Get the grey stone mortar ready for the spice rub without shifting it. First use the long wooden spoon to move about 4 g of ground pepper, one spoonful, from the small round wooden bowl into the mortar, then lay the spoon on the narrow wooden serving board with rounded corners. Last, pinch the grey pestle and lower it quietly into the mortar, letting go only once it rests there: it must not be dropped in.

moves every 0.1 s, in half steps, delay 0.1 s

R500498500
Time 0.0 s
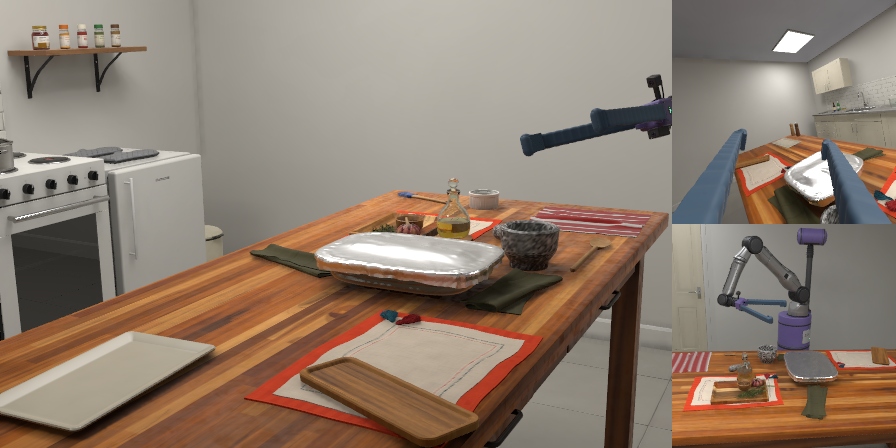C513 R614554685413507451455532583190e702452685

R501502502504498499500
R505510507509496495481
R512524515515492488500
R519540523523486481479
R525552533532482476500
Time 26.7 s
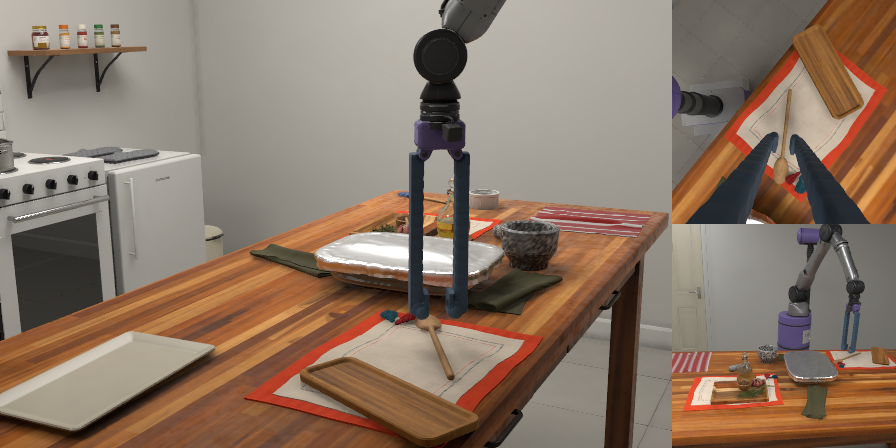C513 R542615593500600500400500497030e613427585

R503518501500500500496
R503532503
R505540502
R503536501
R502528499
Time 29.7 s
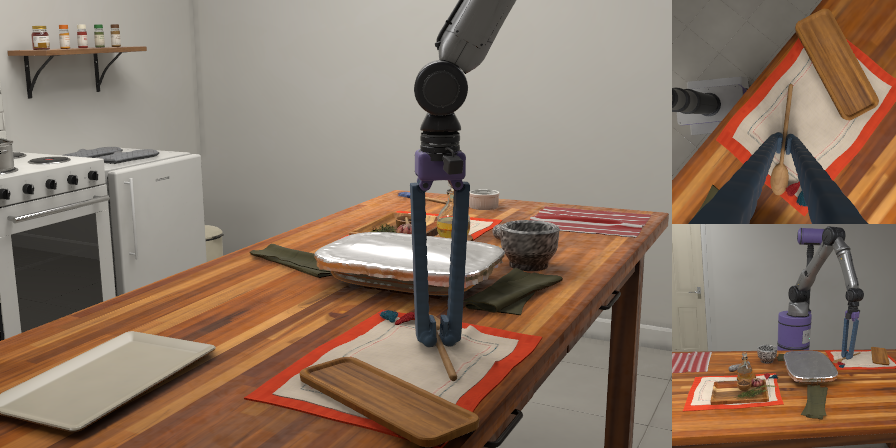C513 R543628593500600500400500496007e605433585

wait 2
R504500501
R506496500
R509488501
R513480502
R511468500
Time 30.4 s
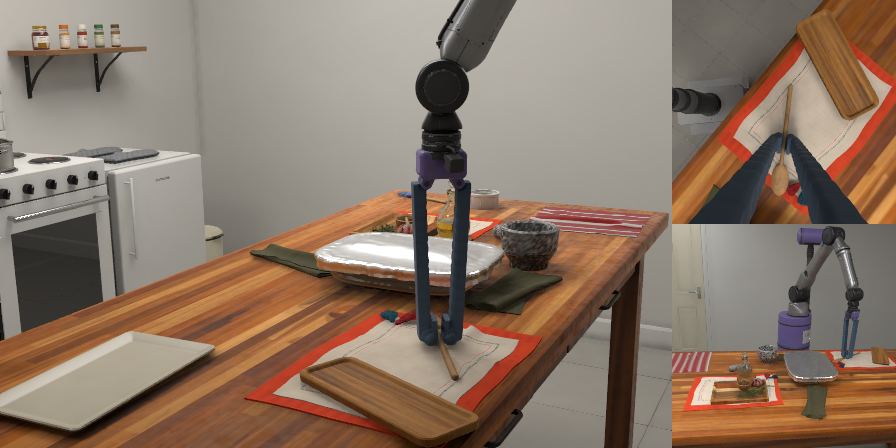C513 R544627593500600500400500496007e606432585

R508460499
R504464501
R503474501
R500486500
hold
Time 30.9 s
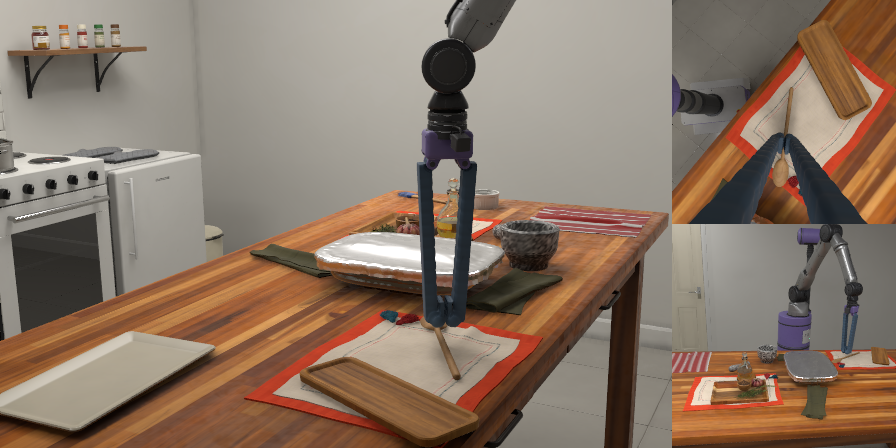C513 R545619593500600500400500496000e612428585

hold
R502498493500500500508
R500500483500500500524
R500504470
R499510462500502500500
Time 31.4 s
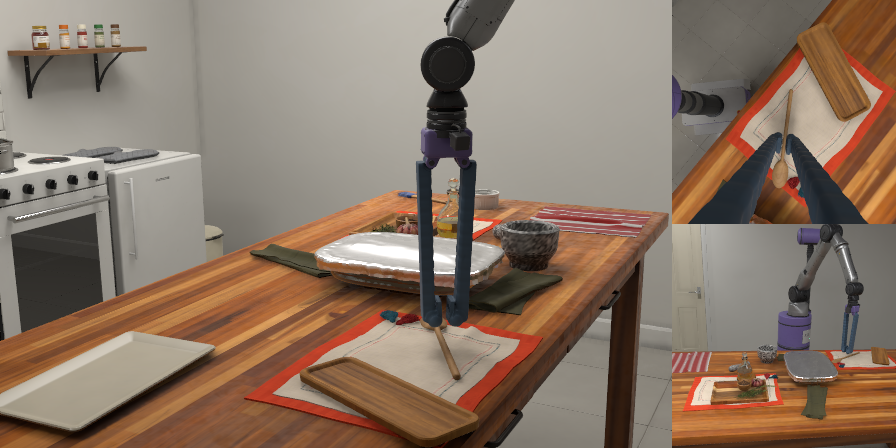C513 R545618591500600500400500496021e612428584

R501514461
R500518470498502501500
R500522483
R500524494
R502522499
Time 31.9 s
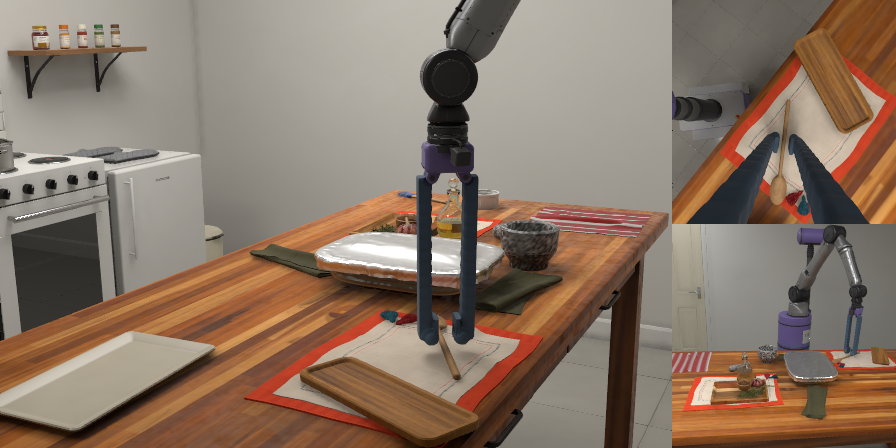C513 R545624583500600500400500498024e608430579

R503516501
R503512501
R503510501
R502510499
R502512499
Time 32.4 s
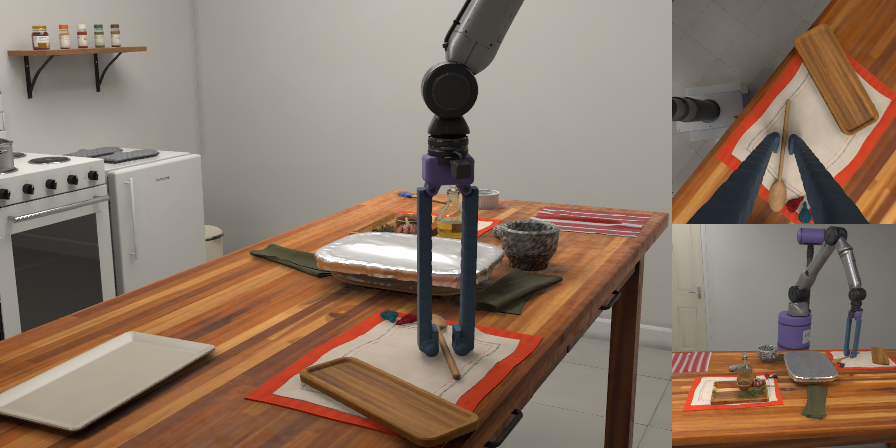C513 R545628583500600500400500498024e606432580

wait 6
R503514501500500500494
hold
hold
hold
R502512499500500500491
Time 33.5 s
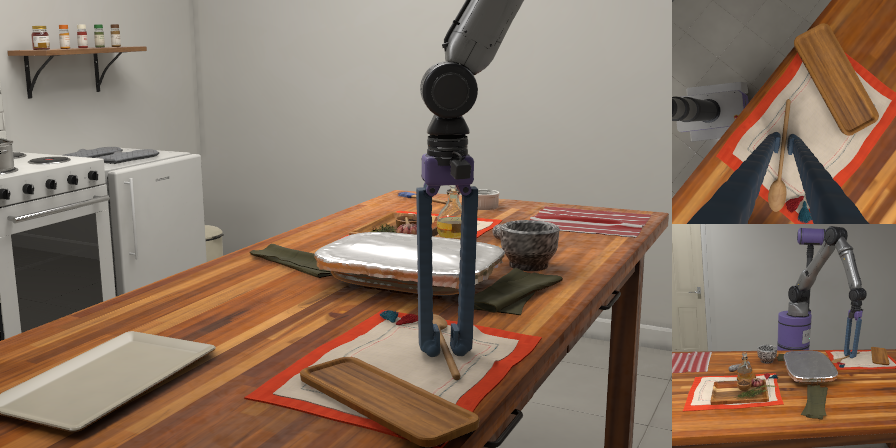C513 R545628583500600500400500498019e605433580

R502512499500500500491
R503512501500500500495
R503512501500500500495
R504512501500500500495
hold
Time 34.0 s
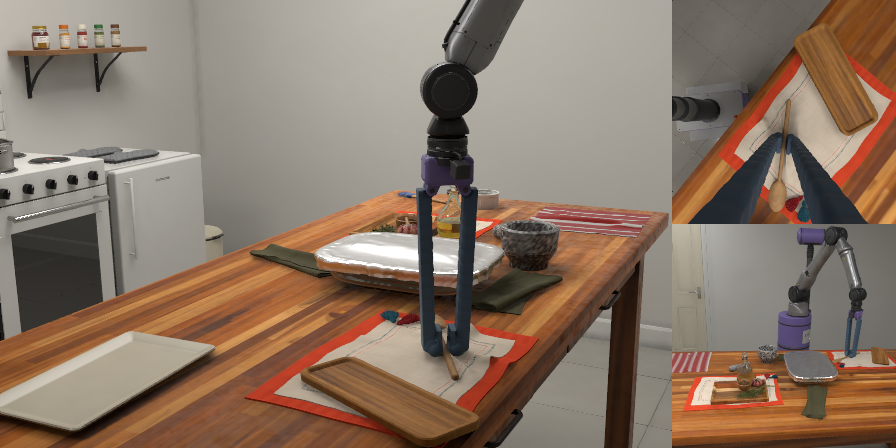C513 R544628583500600500400500497008e605433579

hold
hold
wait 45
R504512501
R504510501
R504508501
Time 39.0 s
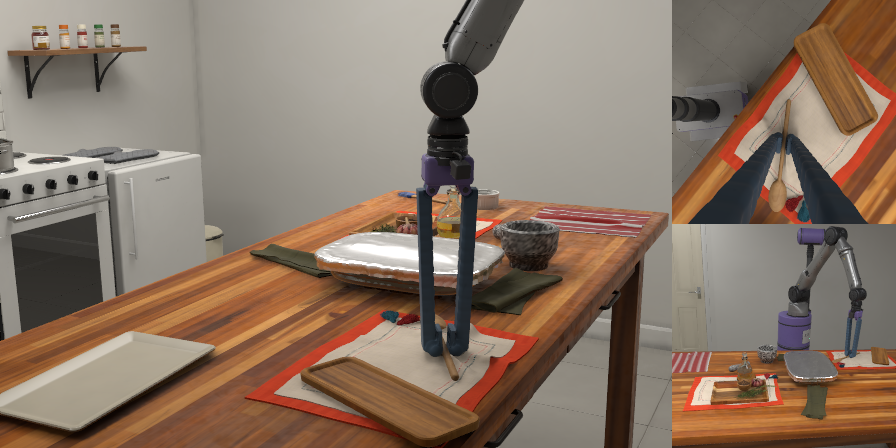C513 R544628583500600500400500498008e606433579

R504502501
R504494501
R504486501
R504478501
R503468501
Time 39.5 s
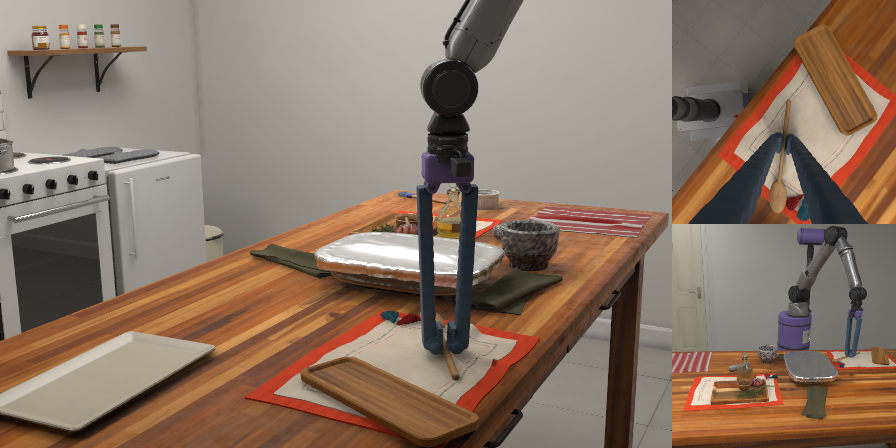C513 R545626583500600500400500497006e607432579

R502466499
R502470499
R500478500
hold
hold
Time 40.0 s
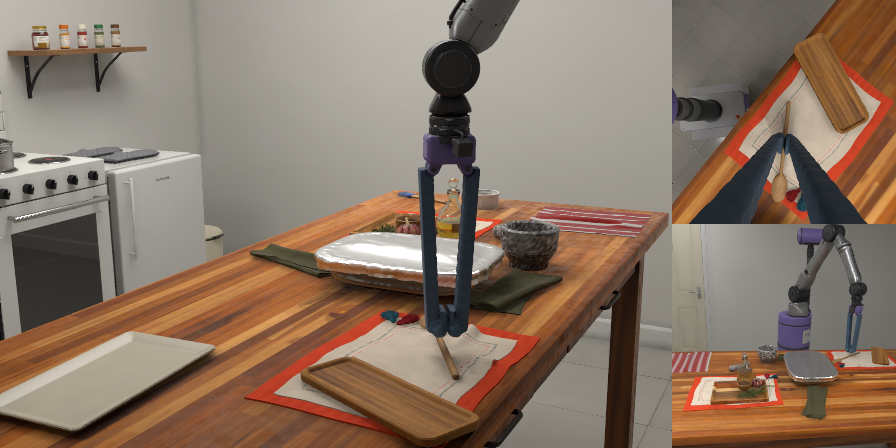C513 R545619583500600500400500498000e612428579

R500498489500500500508
R502498476500500500524
R503500456
R501502440
R501504434
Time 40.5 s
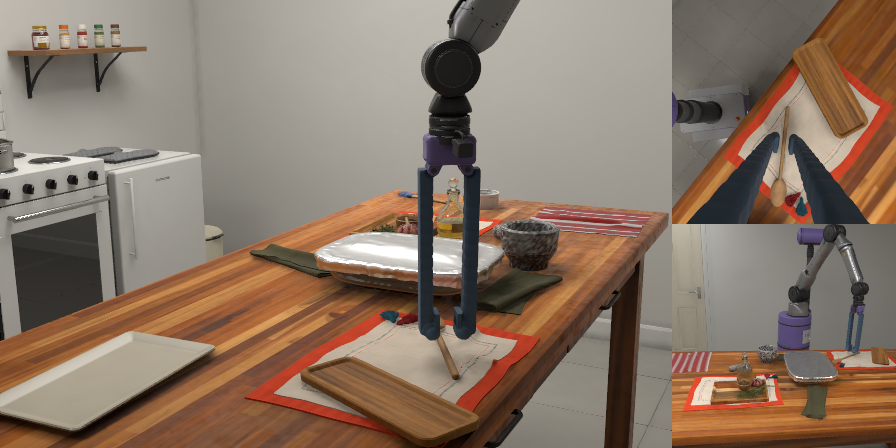C513 R545619577500600500400500498024e611428576

R501506434498498501500
R502510446
R503516461
R501522480
R502524493
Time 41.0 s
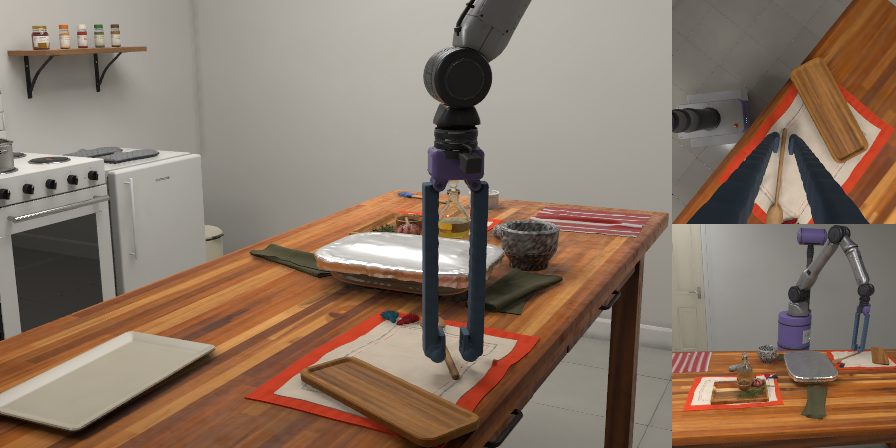C513 R545623562500600501400500497024e609430567

R502520499
R500514500
R502508499
R502504499
hold
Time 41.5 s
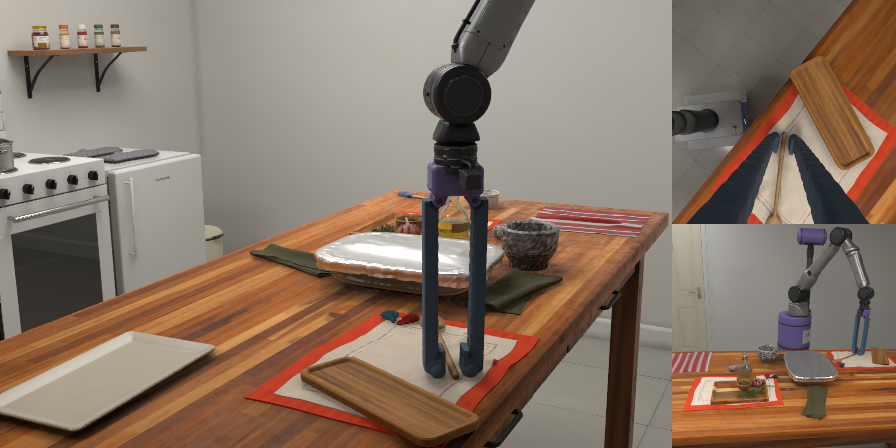C513 R545628561500600500400500497024e606433566

R502504499
hold
hold
hold
R502504499500500500494
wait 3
